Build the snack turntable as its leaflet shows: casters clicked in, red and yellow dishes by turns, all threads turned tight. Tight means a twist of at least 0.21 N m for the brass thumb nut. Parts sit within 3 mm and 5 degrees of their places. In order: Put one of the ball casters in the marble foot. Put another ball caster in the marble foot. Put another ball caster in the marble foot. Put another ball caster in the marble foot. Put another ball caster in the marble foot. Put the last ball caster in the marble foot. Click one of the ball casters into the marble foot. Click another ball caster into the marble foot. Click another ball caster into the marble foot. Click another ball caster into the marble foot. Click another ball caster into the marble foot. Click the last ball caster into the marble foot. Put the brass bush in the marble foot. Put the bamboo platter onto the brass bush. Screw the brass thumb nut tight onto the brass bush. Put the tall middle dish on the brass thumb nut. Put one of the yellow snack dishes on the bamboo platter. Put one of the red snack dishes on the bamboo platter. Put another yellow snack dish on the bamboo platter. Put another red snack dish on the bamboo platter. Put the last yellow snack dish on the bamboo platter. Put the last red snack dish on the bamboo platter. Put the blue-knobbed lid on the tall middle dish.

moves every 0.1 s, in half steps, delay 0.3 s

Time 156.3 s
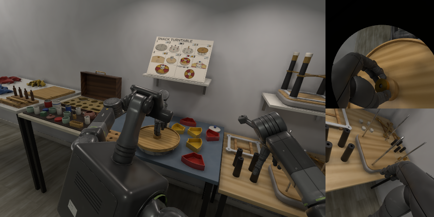C522 R603600374500600500591500541096t515488623i521606624m504606625r487607622l472604602e589584291 L503627475500600499509501600021t519472625i524437625m506436625r490457556l478459551e439592473

Lt488465485
Lt494474491i498512496m500511496
L503500495t496491498i499504499m500504499
L503502495t500501500i500499500m500499500
L501502494t499501500i500499500
Lt498501500i500498500m500497500
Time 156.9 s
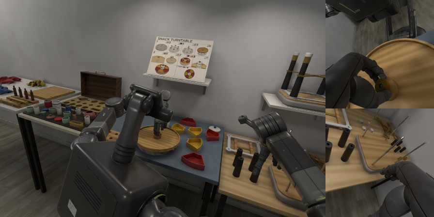C522 R603600374500600500591500541096t515488623i521606624m504606625r487607622l472604602e589583291 L503627475500600500513500599021t520473625i524436625m506436625r490457556l478459551e440591472

Lt498502500i500498500m500497500
L500498498t496505500i500494500m500494500r500501501l500501501
L501480496t494510499i500489500m500490500r500501502l501503503
L500460498500498500500t492516499i500485500m500486500r500502506l500502505
L501452504500488500500t495517499i500483500m500483500r500501504
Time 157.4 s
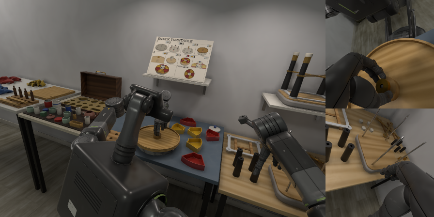C522 R604600374500600500591500541096t515488623i521606624m504606625r487607622l472604602e589583291 L503627474500600500514500599029t522476625i524433625m506432625r490457556l478459551e440591472

L501460515500476500500t498516500i500483500m500482500r500502506l500500503
L502478525500464500500t500515501i500483500m500482500r500501505l500499503
L504488532500460500500t501515500i500483500m500482500
L506492534500456500500t501512499i500487499m500486500l501500502e490496500
L506494534500456500500r500500501e490494500
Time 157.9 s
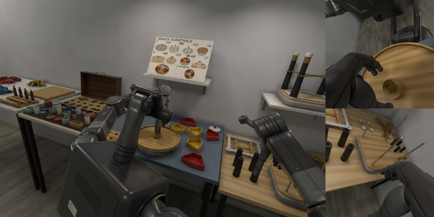C522 R604600373500600500591500541096t515488623i521606624m504606625r487607622l472604602e589583291 L504619476500600500501500600077t514500624i524408626m506407626r490460564l478461557e440589472

L503496536500456500500t500503499i500497499
L505496536500456498500l500500501
L506498534500456498500
L506498534500458500500
L506498534500458500500
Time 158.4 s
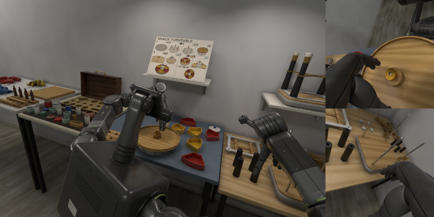C522 R604600374500600500591500541096t515488623i521606624m504606625r487607622l472604602e589583291 L505618485500600499466501594096t515512623i524395624m506394626r490460566l479461559e437588472

L506498534500458500500
L506498534502456499500e484494500
L506498534502456499500
L506498534502456500500
L506500534500458500500
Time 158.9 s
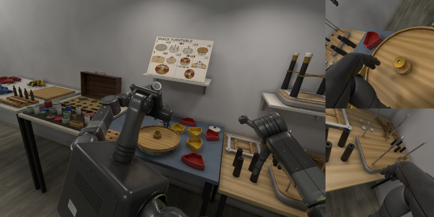C522 R604600374500600500591500541096t515488623i521606624m504606625r487607622l472604602e589583291 L507619494500600499435501576096t515512623i524394624m506394626r490460566l479461559e433588472

L506500534500458500500
L506500534500456498500
L506500534500456498500
L506500534500456500500e490494498
L506502534500458500500e494494499
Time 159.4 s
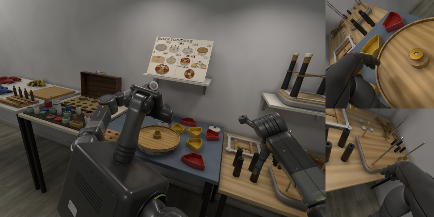C522 R604600374500600500591500541096t515488623i521606624m504606625r487607622l472604602e589583291 L509619502500600500413500549096t515512623i524394624m506394626r490460566l479461559e430588472

L506500534502458500500e491492496
L506502534502456500500e494494499
L506500534502456500500
L506502534500456498500
L506502534500456498500
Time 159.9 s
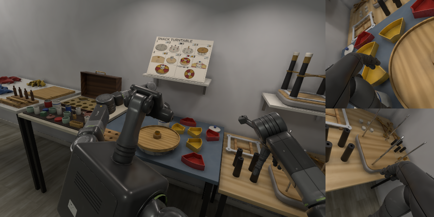C522 R604600374500600500591500541096t515488623i521606624m504606625r487607622l472604602e589583291 L511620511500600500401500515096t515512623i524394624m506394626r490460566l479461559e427587472

L506502534500458500500
L506504532502458500500
L508504533502458500500
L506506532502456500500e509486496
L506504534500456500500e516484496
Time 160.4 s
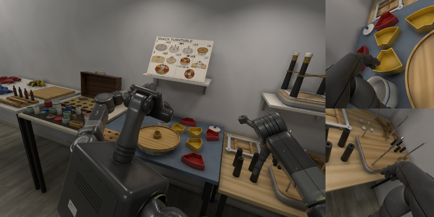C522 R604600374500600500591500541096t515488623i521606624m504606625r487607622l472604602e589583291 L512621520500600500402500480096t515512623i524394624m506394626r490460566l479461559e427585471

L504506532500456500500
L505510530500458500500
L506512524502464499500
L502508515502476499500
hold
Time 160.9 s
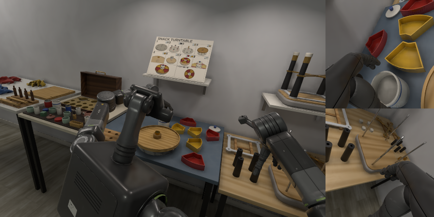C522 R604600374500600500591500541096t515488623i521606624m504606625r487607622l472604602e589583291 L514623528500600500415500447096t515512623i524394624m506394626r490460566l479461559e430583471

hold
L499498498500500500500
hold
hold
hold
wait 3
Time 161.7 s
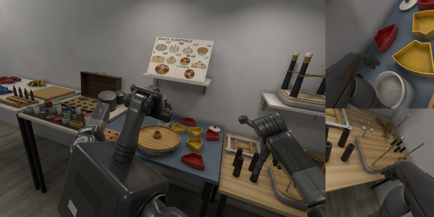C522 R604600374500600500591500541096t515488623i521606624m504606625r487607622l472604602e589583291 L515624530501600501422501438096t515512623i524394624m506394626r490460566l479461559e430582471

hold
hold
hold
L497516497
L497532497500500502500
L496544499
L498538500
L497526497
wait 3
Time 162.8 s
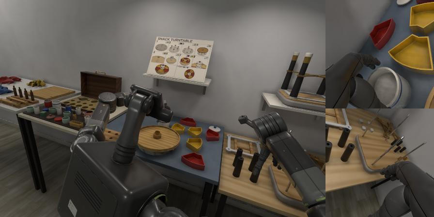C522 R604600374500600500591500541096t515488623i521606624m504606625r487607622l472604602e589583291 L514632530500600500422500438096t515512623i524394624m506394626r490460566l479461559e429586471

hold
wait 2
L499496498e508494500
hold
hold
L498498500
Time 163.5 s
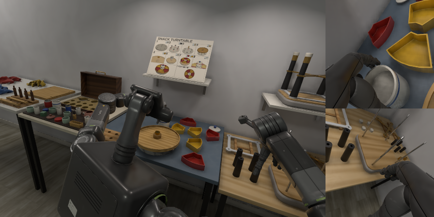C522 R604600374500600500591500541096t515488623i521606624m504606625r487607622l472604602e589583291 L514633529500600500422500438096t515512623i524394624m506394626r490460566l479461559e429585471

hold
hold
hold
hold
hold
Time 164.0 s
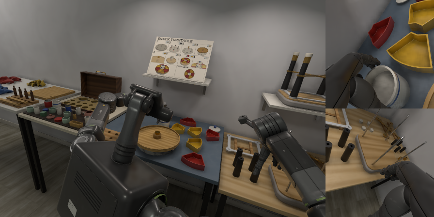C522 R604600374500600500591500541096t515488623i521606624m504606625r487607622l472604602e589583291 L514633530500600500422500438096t515512623i524394624m506394626r490460566l479461559e430585471

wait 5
Lt500492501i500508501m500503499
Lt500491501i500510501m500505499
Lt500492501
Lt500494500i500507500m500506500
Lt500494500i500507500m500506500
Lt500494500i500507500m500506500
Lt500500501i500502500m500506500
Lt500501500m500506500
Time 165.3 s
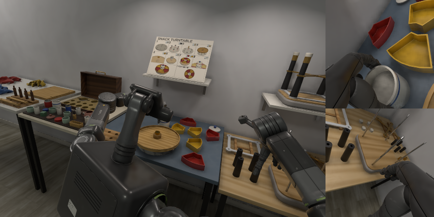C522 R604600374500600500591500541096t515488623i521606624m504606625r487607622l472604602e589583291 L514633530500600500422500438083t515502624i524406625m506400625r490460566l479461559e429585471

Lm500506500
Lm500505501
Lt500494501i499505501m500502500
Lt500484502i499509501m500505500r500500498l500500498
Lt501476501i499512500m500508499r500500497
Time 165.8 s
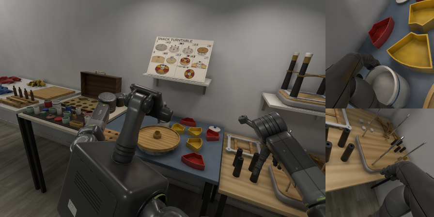C522 R604600374500600500591500541096t515488623i521606624m504606625r487607622l472604602e589583291 L514633530500600500422500438079t515503624i524409625m506409625r490460566l479461559e429585471

Lt501475500i499512500m500510499l501500497
L499492498r500500497
L499474496i499513500r500500497l501499498
L498450491l501499498
L493422471r500500497l500500498
L487410445t500477500l500500498
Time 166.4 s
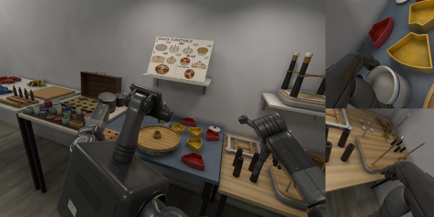C522 R604600374500600500591500541096t515488623i521606624m504606625r487607622l472604602e589583291 L514633529499600500422500438075t515500625i524410625m506409625r490460562l479461556e429584471

L482412415r500500497l500500498e455454481
L478428398e448458479
L475444385r499499498l500499498e444466478
L474456380e445484482
L473468376e451500488
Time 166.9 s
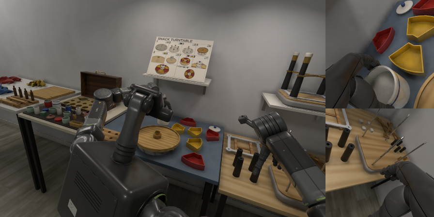C522 R603600374500600500591500541096t515488623i521606624m504606625r487607622l472604602e589583291 L512616518500600501422500438075t515500625i524410625m506409625r491460558l479460553e421576468

L473476376t501477500r500499499l500499499e457508491
L474486380e466514496
L477494391e474512498
L482504415r500498499
L488510441
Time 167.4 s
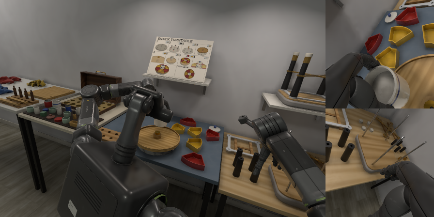C522 R604600374500600500591500541096t515488623i521606624m504606625r487607622l472604602e589583291 L506607490500600501422501438075t515500625i524410625m506409625r490459557l478458551e409575464

L493510469
hold
hold
hold
L500508498
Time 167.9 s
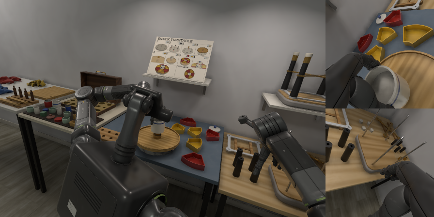C522 R604600374500600500591500541096t515488623i521606624m504606625r487607622l472604602e589583291 L503609475500600501422500438075t515500625i524410625m506409625r490457556l478458551e406577464

L502520500
L502536500
L500540500
L499540498
L499532498
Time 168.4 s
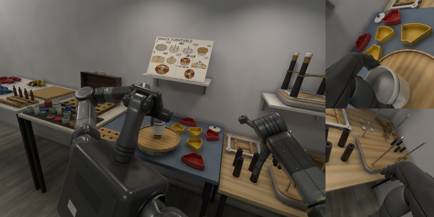C522 R604600374500600500591500541096t515488623i521606624m504606625r487607622l472604602e589583291 L503613475500600500422500438075t515500625i524410625m506409625r490457556l478458551e406578465

L499520498
L498510500
L498502500
Lt502477500
hold
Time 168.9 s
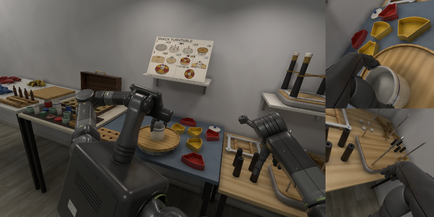C522 R604600374500600500591500541096t515488623i521606624m504606625r487607622l472604602e589583291 L503620475500600500422500438075t515500625i524410625m506409625r490457556l478458551e405581465

hold
L499500498t501489501i499506500m500505500
Lt499500500i500501500m500500501
Lt499501500i500499500m500499500
Lt499501500i500498500m500498500
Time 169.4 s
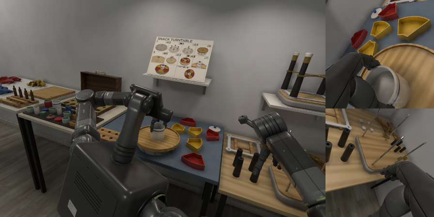C522 R604600374500600500591500541096t515488623i521606624m504606625r487607622l472604602e589583291 L503621475500600500422500438076t515500625i524410625m506409625r490457556l478458551e405581465

Lt500501500i500498500m500498499
L498496500t500502500i500497500m500497500
L498476500t500508499i500490500m500491500r500502504l500501503
L498456500t500509499i499490500m500488500
L499444498i499491499r500502507l501502506
L499450498l500501503
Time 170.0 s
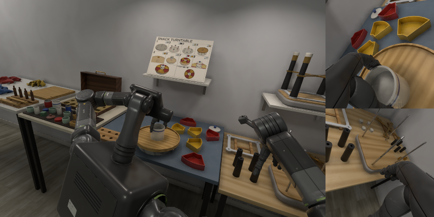C522 R604600374500600500591500541096t515488623i521606624m504606625r487607622l472604602e589583291 L503621475499600500422500438083t515504624i524406625m506405625r490457556l478458551e405581465

L500468498r500500503l500500503
L500484500r500500502l500500502
L498496500r500500502
hold
Lr500500502l500500501
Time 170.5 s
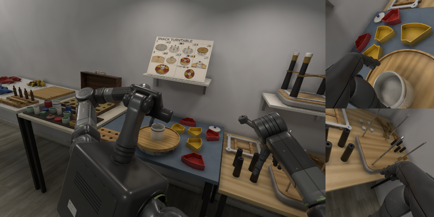C522 R604600374500600500591500541096t515488623i521606624m504606625r487607622l472604602e589583291 L503611475500600500422500438096t515512623i523395624m506394625r490459563l478460557e406578465

hold
L500496502t500493501i500503501m500503500l501501502
L508486510t500487501i500508501m500509500l501501501
L521478524t500485501i500512501m500512500
L542484547t500487500i500511500m500512500
L559500568t500487500i500510499m500512500e561486511
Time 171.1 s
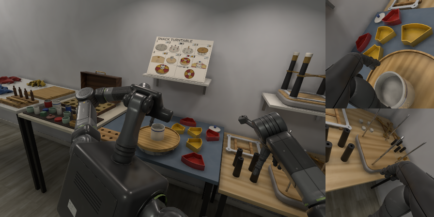C522 R604600374500600500591500541096t515488623i521606624m504606625r487607622l472604602e589583291 L504610476500600500422500438092t515506624i523398626m506398625r490459566l479461560e407578465

L570518583498500501500t500486500i500510500m501512500e575492514
L571528586t500492500i500511500m501512500e579502515
L571536586t500494500i500511500m500510500e585508515
L572540584i500505500m500505500
L572540584502500500500t500501500i501500500m499500500
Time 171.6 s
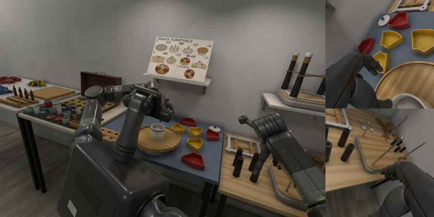C522 R604600374500600500591500541096t515488623i521606624m504606625r487607622l472604602e589583291 L517611491498600499421498438053t515485624i523416626m507417625r490459566l479461560e421576468

L572544584t500495500i500502500m500503500r500500499l500500499
L570548583500500500500t500499500i500502500m500502500r500501500l500500501
L569550581500500500500t500494499i500504499m500504499r500500499l500500499
L564550576t500501500i500501500m501500500r500500501l500500501
L558546566m500499500
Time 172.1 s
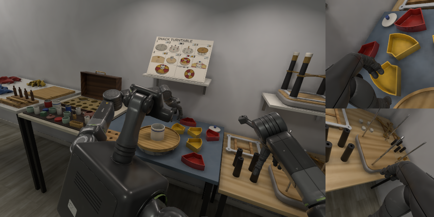C522 R604600374500600500591500541096t515488623i521606624m504606625r487607622l472604602e589583291 L534621511497600498421497438043t515481624i524423625m506424625r490460566l479461559e443581470

L543542552
L529534534500500500500
L512520517
hold
hold
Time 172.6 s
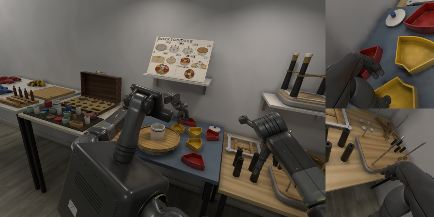C522 R604600374500600500591500541096t515488623i521606624m504606625r487607622l472604602e589583291 L547633526497600497421496438043t515482624i524424625m506423625r490460566l479461560e467591465

hold
hold
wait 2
L495498497
hold
L494498499
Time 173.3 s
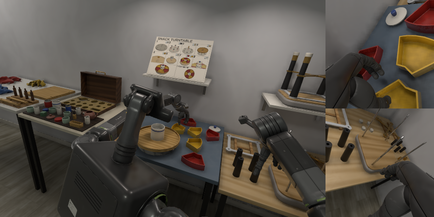C522 R604600373500600500591500541096t515488623i521606624m504606625r487607622l472604602e589583291 L548634527497600497421496438043t515482624i524424625m506423625r490460566l479461560e469592464

hold
hold
hold
L499514496t500495500i500505500m500505500
L499530496502502499500
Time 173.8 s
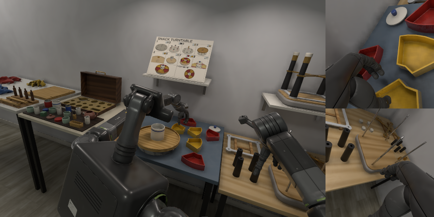C522 R604600373500600500591500541096t515488623i521606624m504606625r487607622l472604602e589583291 L547634527497600497421496438043t515482624i524424625m506423625r490460566l479461560e469592464

L499542496t500495500i500505500
L497538497t500496500i500505500m500505500e497512505
L497524497t500496500i500505500e504506501
L497508497500500500500t500496500i500505500m500504500e506504500
Lt500496500i500505500m500505500
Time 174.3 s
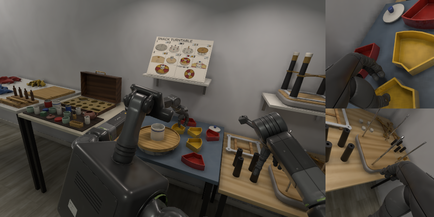C522 R604600374500600500591500541096t515488623i521606624m504606625r487607622l472604602e589583291 L548641526497600498421497439032t515477624i524430625m506429625r490460566l479461560e467595466

Lt500496500i500505500
L498496500t500496500i500505500m500505500
Lt500496500i500506500m500505500
Lt500496500i500506500m500505500
L497498497t500495500i500506500m500505500
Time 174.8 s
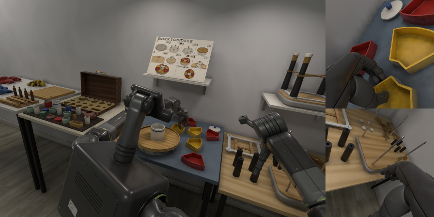C522 R604600374500600500591500541096t515488623i521606624m504606625r487607622l472604602e589583291 L548642526497600498421497439019t515471624i524438626m506436625r490460566l479461560e467595466

Lt500495500i500506500m500505500
Lt500495500i500506500m500505500
Lt500495500i500501499m500505500
Lt500495500m500505500
Lt500492497i499506498m500503498r500500499l500500499
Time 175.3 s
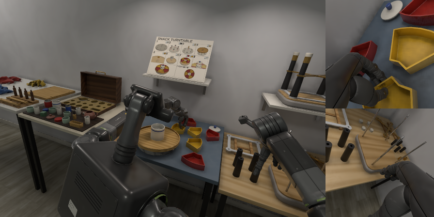C522 R604600374500600500591500541096t515488623i521606624m504606625r487607622l472604602e589583291 L548642526497600498421497439004t515464625i524446626m506444625r490460566l479461560e467595466

Lt503475489i496516495m499510494r500500497l500500498
Lt506461477i494523490m498518488l501500497
L497494497t507457473i493524487m498520487r500500497
L496476499t507457472i493525487m498521487r500500497l501499497
L492452498m498520487
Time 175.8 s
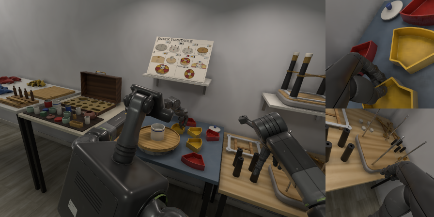C522 R604600374500600500591500541096t515488623i521606624m504606625r487607622l472604602e589583291 L548642526497600498421497439000t515461624i523448626m506447624r490460564l479461558e467595466

L479422493r500500497l500500498
L461404484500502500500r500500497l500500498
L436400476e424444516
L416410467r500499497l500499498e397444518
L399424458
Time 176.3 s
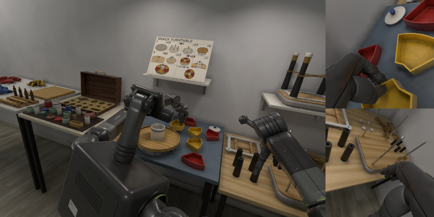C522 R604600373500600500591500541096t515488623i521606624m504606625r487607622l472604602e589583291 L545630525497600498421497439000t515460624i524450626m506448624r491460560l479460555e463589466

L392436453498502501500
L389448450t511457473r499499498l500499498
L387458447e380486495
L386468443t515458473i493521488m498523486r499499499
L385478439
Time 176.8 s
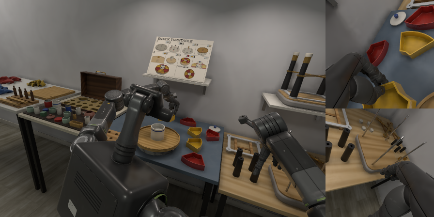C522 R604600374500600500591500541096t515488623i521606624m504606625r487607622l472604602e589583291 L522613516497600498420497440000t509460623i524452625m506446625r490459557l479459552e434579470

L386490435500502500500
L391502432
L410526432t516457472m498523485r500499500e405536476
L431544436
L465552450
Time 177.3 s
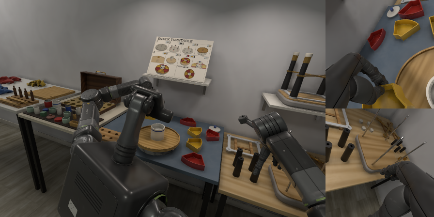C522 R603600374500600500591500541096t515488623i521606624m504606625r487607622l472604602e589584291 L496609502498600499419498441000t509460623i523452625m507446625r490458556l478459551e405583466

L490546467t517457472i493522488
L504528484
L504510493498500501500
hold
L499496498t518457471i493522487m498524484
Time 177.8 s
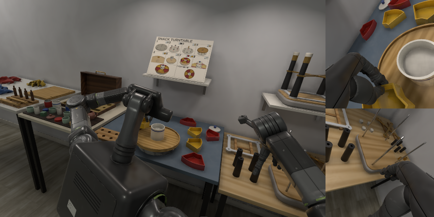C522 R604600374500600500591500541096t515488623i521606624m504606625r487607622l472604602e589583291 L488619492497600499419497441000t510460623i524452625m506446625r490457556l478459551e394589463

hold
L498494500
L500490500
L502490499502494500500
L505496497504482501500t519457471i493523487
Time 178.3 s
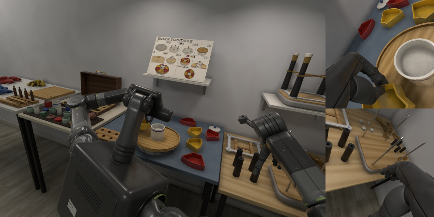C522 R603600374500600500591500541096t515488623i521606624m504606625r487607622l472604602e589583291 L488619491497600498419496441000t510460623i523452625m507446625r490457556l478459551e395589463

L507502496506472501500
L509506496506466501500
L509506496506466500500
L509508496506466500500e519482505
L507510496504474501500
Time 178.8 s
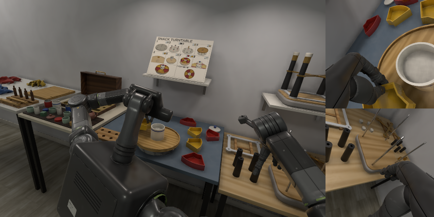C522 R603600374500600500591500541096t515488623i521606624m504606625r487607622l472604602e589583291 L489619491497600500429498429000t511460623i523451625m507446625r490457556l478459551e397588464

L507514496
L505520495t519457471i492524486
L501524496
L499520498
L498518500
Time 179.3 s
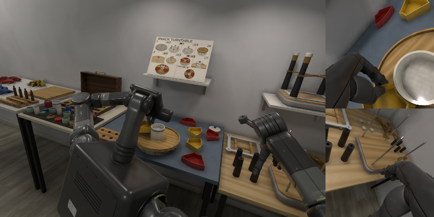C522 R604600374500600500591500541096t515488623i521606624m504606625r487607622l472604602e589583291 L491623491496600502443500418000t511460623i524452625m507446625r490457556l478459551e400586465

L498514500
L498512500i492525485m498525483
L496506499
hold
hold
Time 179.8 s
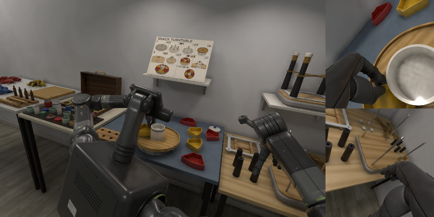C522 R604600374500600500591500541096t515488623i521606624m504606625r487607622l472604602e589583291 L491628491496600502442500418000t511460623i524452625m506446625r490457556l478459551e399588465

L500498498m499524484
hold
hold
L498498500
L496498501
hold
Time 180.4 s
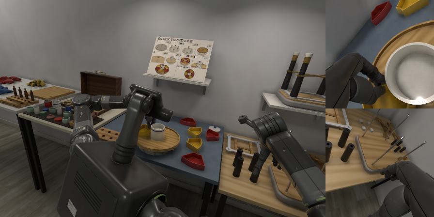C522 R604600374500600500591500541096t515488623i521606624m504606625r487607622l472604602e589583291 L491628491496600502442500418000t511460623i523451625m506447625r490457556l478459551e399588465

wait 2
L500500500t516465481i494520489m499518489
L500502500t506487496i498507497m500507497
Lt500501500i500499500m500499500
Lt500501500
Lt501501500i500498500m499498500
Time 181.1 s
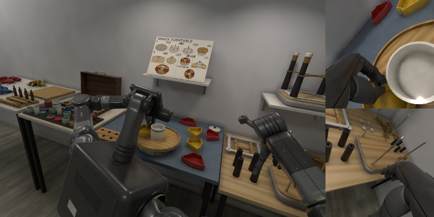C522 R604600374500600500591500541096t515488623i521606624m504606625r487607622l472604602e589583291 L491628491496600502442500418000t511460624i523451625m506447625r490457556l478459551e399588465

L499496498t501501500i500498500m500498500
L499474498t502504500i501492500m500494500r500501501l500501501
L500450498t503511500i500485500m500488500r500502504l501502503
L509426498t503515500i500481500m500485500r500501503l501502505
L526418496t502517500i500481500m500484500r500501507e533458502
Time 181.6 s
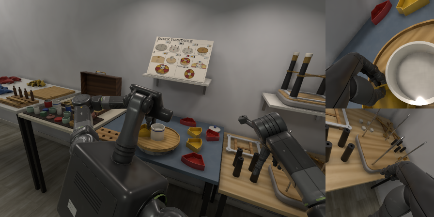C522 R604600374500600500591500541096t515488623i521606624m504606625r487607622l472604602e589583291 L491629491496600502442499418003t511464624i524448625m506444625r490457556l478459551e399588465

L558428492t502510500i500488500e564448508
L589448489l500500502e586442509
L613474487r500500502l500500502
L619494484r500500502
L619510484l500500502
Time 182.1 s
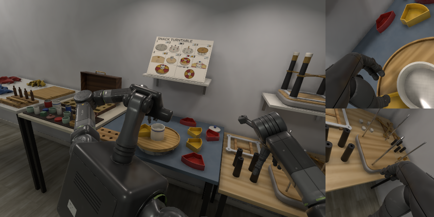C522 R603600374500600500591500541096t515488623i521606624m504606625r487607622l472604602e589583291 L498613491496600502442500418042t514482624i524425625m506424625r490460564l479461556e410578466

L617520484
L611526486m501500500e606492495
L598530485l501500501
L575528488
L550526488
